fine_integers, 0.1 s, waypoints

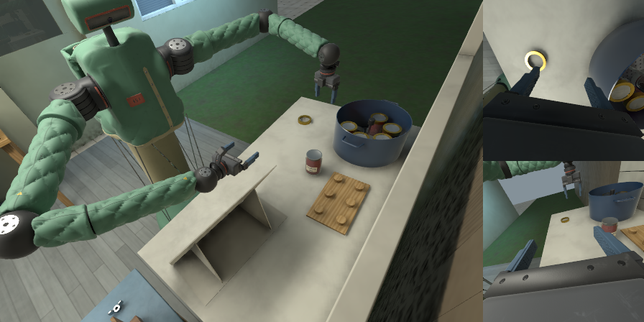R 602 142 992, -17 98 -14, 99 17 0, 110. L 590 684 948, 1 1 -100, 99 -13 1, 87. Base. Camera 1180 -261 1621, -60 40 -70, 66 74 -14
60160,14188,99180,-11772,-13970,-10184,11000,58995,68390,94802,-23602,-20731,-195,8704,0,0,0

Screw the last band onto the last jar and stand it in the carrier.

60181,14195,99172,-11715,-13930,-10172,11000,54288,67047,90683,-23372,-21033,-53,8704,-12,7,3
